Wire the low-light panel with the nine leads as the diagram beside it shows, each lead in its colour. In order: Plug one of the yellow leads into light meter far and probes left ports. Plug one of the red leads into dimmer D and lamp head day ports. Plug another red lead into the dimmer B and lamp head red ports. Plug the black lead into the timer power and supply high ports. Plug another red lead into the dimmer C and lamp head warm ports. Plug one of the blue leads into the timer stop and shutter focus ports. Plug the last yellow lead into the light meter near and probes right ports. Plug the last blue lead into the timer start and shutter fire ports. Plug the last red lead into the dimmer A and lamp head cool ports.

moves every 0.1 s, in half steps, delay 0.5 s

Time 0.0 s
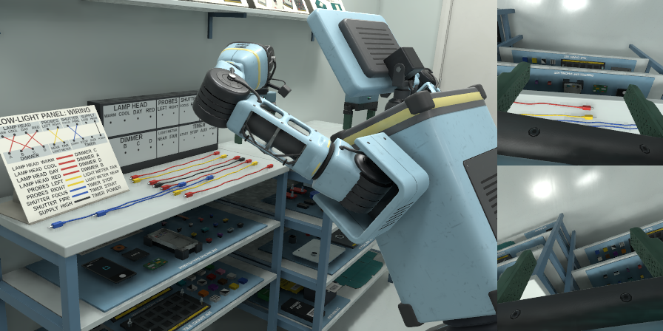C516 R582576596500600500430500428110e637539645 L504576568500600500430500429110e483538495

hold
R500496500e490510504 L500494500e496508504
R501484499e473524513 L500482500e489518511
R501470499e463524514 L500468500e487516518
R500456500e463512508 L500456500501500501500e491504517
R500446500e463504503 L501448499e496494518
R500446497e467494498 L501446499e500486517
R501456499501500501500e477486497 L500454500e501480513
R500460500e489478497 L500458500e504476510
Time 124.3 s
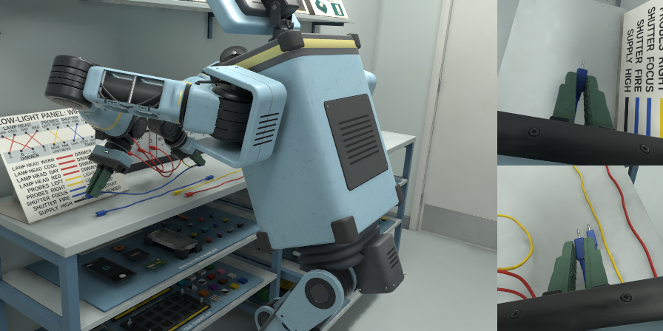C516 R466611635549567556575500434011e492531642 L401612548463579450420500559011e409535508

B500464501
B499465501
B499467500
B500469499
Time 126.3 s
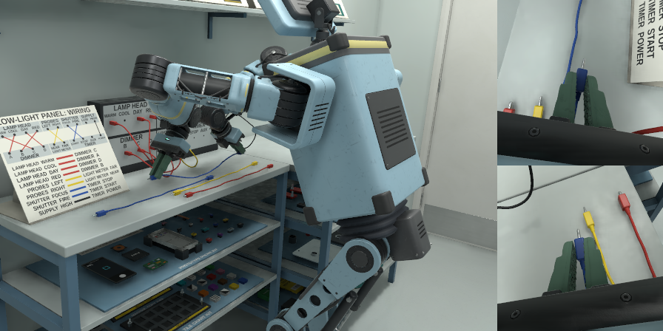C516 R496611677549567556575500434011e521531682 L431612589463579450419500559011e438535548

R505486496500472500500 L517478513500524500500
R508484497500466500500 L521476515500530500500
R506482495500464500500 L523474515500532500500
R505484496500462500500 L523474515500532500500
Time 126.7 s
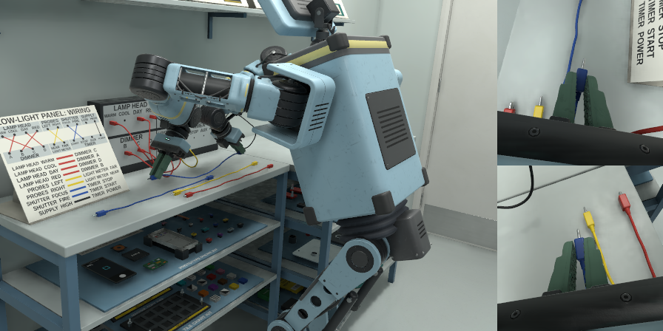C516 R496610677548567557577500436011e521530682 L432611590462579451421500561011e438534548

R505484496500462500500e510468500 L523474515500532500500
R506484495502462499500e512466499 L523474515499532498500e504486499
R506484495502464499500e513468501 L522474516499534498500e506476498
R503484498499464498500e516470505 L521476519500534500500
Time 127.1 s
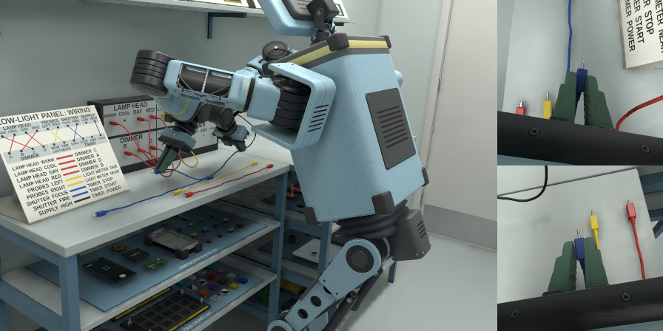C516 R497607676534567566589500454011e523524683 L436606593453579459434500575011e439530548

R497480500499462498500 L521470529500534500500
R489476505500462500500 L519468546500534500500
R478474514500462500500 L514466564500536500500
R470472520500462500500 L512464578500536500500
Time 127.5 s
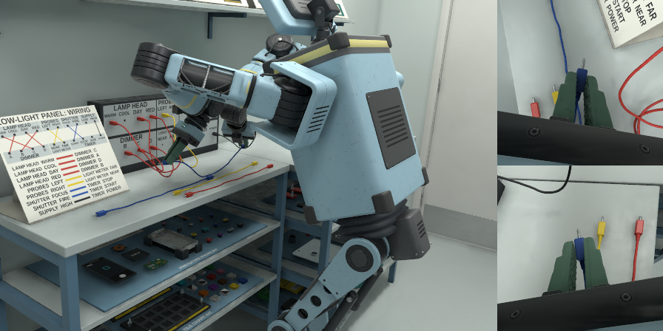C516 R499604675513567573598500482011e525517683 L441601596445579472455500589011e440526548

R465470523501462502500 L510462585502538499500
R463470524500462500500 L509460587502538499500e514474529
R464468521502462499500e540484538 L509460587500538500500e515474531
R464468521500462500500e545498549 L511462586501538502500e514480529
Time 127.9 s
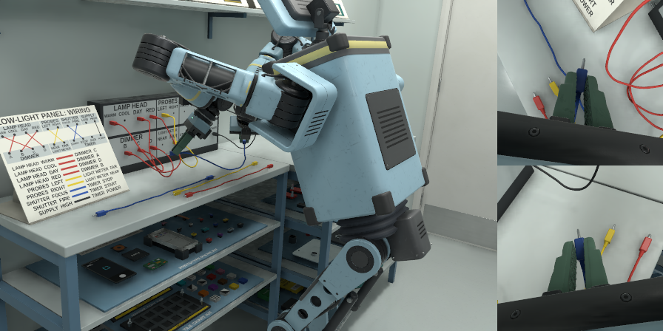C516 R497599676492567574599500511011e530511686 L445594604439579487480500598011e441521551

R465472523500462500500e547500548 L511462586503538500500
R465472523501464502500e547506548 L510462585500538500500
R464476521501466502500e545514549 L507464581500536500500
R460496527500472500500e531524539 L499472570502528499500
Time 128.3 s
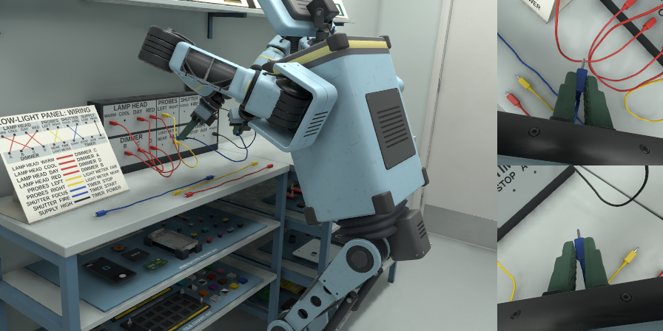C516 R489592681471567568592500539011e539505692 L448585623439579505509500600011e444515558

R455514530500478500500e515520524 L488478558503522500500
R452534532500484500500e501528519 L477488544501516502500
R451544535500488500500e491554521 L471492536500512500500
R450552536500490500500e492564526 L469494532500510500500
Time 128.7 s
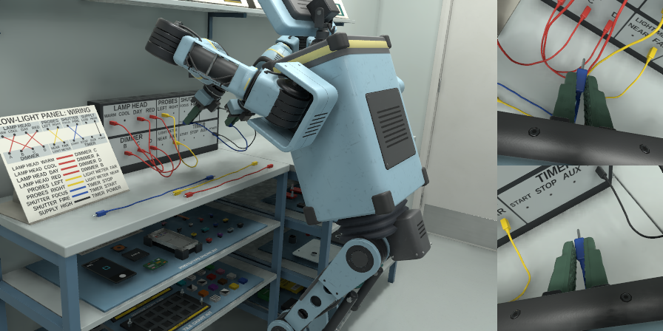C516 R481586685453567558577500563011e549507703 L450577642443579522537501593011e447513564

R450552536501490502500e487556517 L469494532500510500500
R454550536501492502500e488554511 L469496532502508499500e501502504
R456546532498492501500e492558513 L471494528503508500500e500508510
R466540525498494501500e495548511 L478498521500506500500
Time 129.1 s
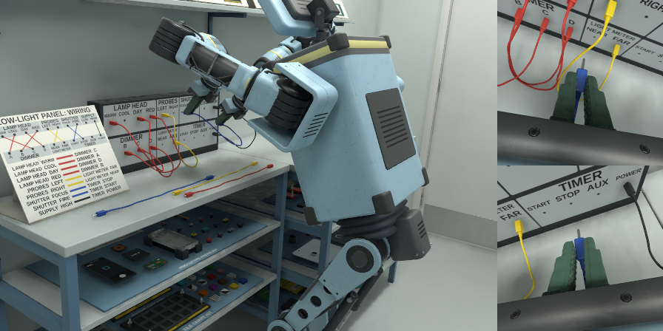C516 R473589691445567550567500574011e550511707 L448573653446579530550500587011e447513566

R476522518501496502500e495528504 L485494516500504500500
R489512505 L493498507
R498504501
hold
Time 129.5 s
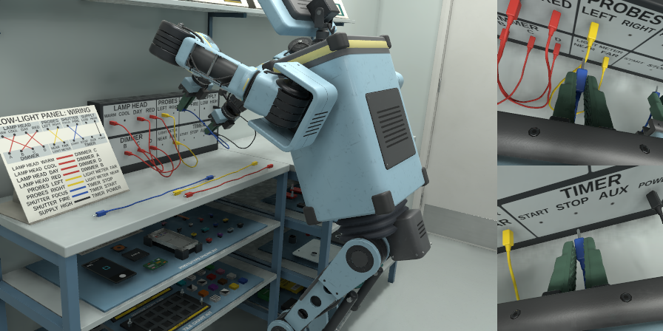C516 R460602700441567546561500579011e547527711 L440572661449579535556500583011e447515569

hold
hold
R497500502
R494500505
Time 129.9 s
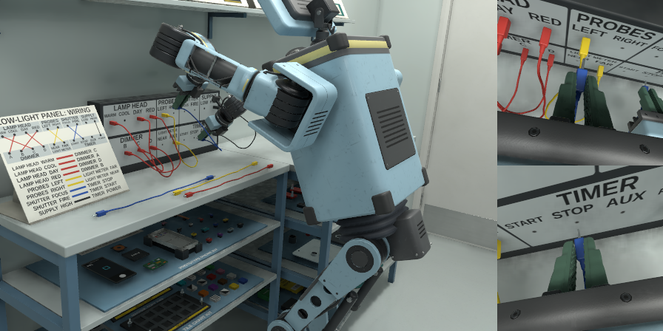C516 R456607703440567544559500581011e546531712 L437571664450579536559500581011e447516569

R492500506
R492500506
R492500506
R492500506
R490500507
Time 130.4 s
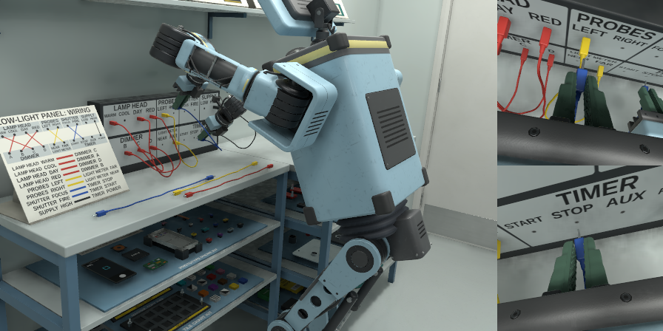C516 R456607703440567544559500581011e546531712 L437571664450579536559500581011e447516569

R490500507
R489500508
R487500509
R487500509
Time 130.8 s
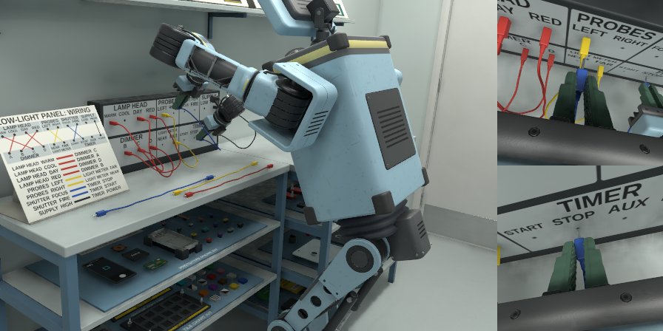C516 R454607705440567544559500581011e545532711 L437571664450579536559500581011e447516569

R485500511
R483500515
R482500516
R481500514
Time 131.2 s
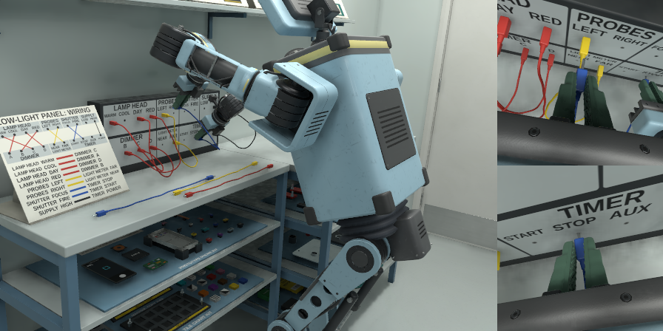C516 R452607706440567544559500581011e545532711 L437571664450579536559500581011e447516569

R479500515
R476500518
R495504504500500500500
R495502504501500502500
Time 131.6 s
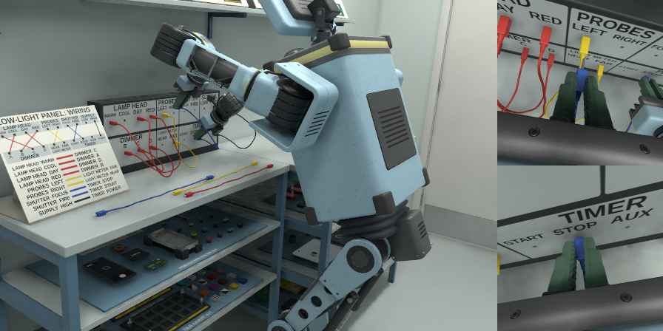C516 R451607707441568543559500581011e544532711 L438571664450579536559500581011e447516569

hold
hold
hold
hold
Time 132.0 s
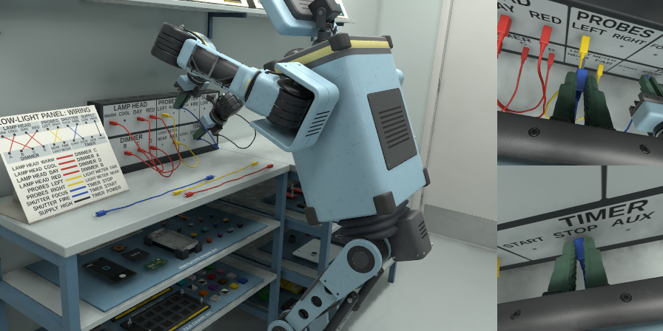C516 R451607707441568543559499581011e544532710 L438571664450579536559500581011e447516569

R498502501500500500500
hold
hold
hold
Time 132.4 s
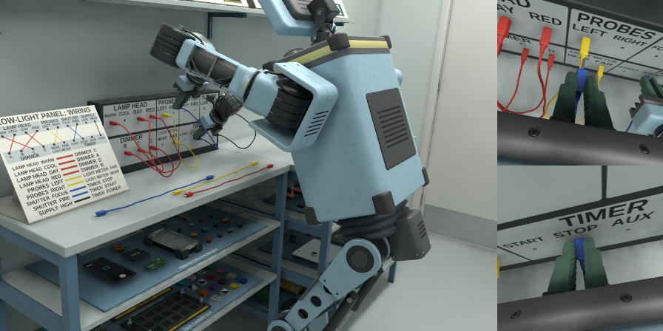C516 R451607707441568544559499581011e544532710 L437571664450579536559500581011e447516569

hold
R500500500
hold
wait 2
R500500500500500500510
